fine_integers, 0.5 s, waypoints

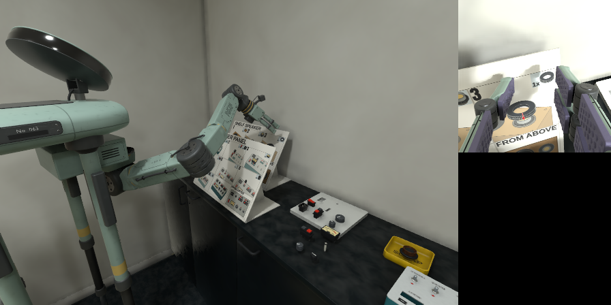R 799 -340 292, 67 -40 -62, -52 -86 -1, 44. Base. Camera -104 -801 509, 74 59 -32, 62 -79 -2
79881,-33967,29247,25471,-7143,12276,4413,0,0,0

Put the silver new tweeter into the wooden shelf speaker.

79924,-34000,29189,25486,-7141,12273,4413,491,7523,740
